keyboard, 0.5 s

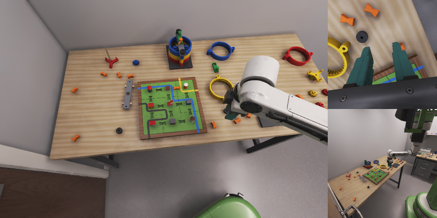R 249 556 247, 4 100 -1, -26 0 -97, 34. Base. Head -30 65. Camera 646, 0 91 42, 100 0 0

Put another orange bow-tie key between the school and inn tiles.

> d96 f17 w19 e11 l1
